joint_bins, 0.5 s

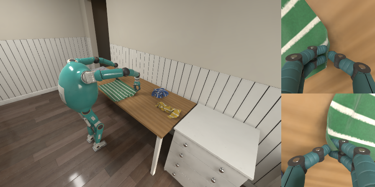R joints 94 48 -110 60 114 -60 -80, 589 -288 856, 5 -1 -100, -24 97 -2, 0, tips 0 -3 143, 12 9 146, -12 7 145. L joints 93 33 -110 42 -60 63 66, 626 215 844, 6 -1 -100, 71 70 4, 0, tips 0 8 144, 12 -9 146, -12 -10 146. Torso joints 487. Base. Camera -407 -1263 1666, 63 58 -52, 70 -72 5

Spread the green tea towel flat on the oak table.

121 118 141 101 124 121 63 0 128 128 128 128 126 127 128 128 128 128 130 128 129 126 122 128 0 128 128 128 128 128 128 128 128 128 128 128 128 128
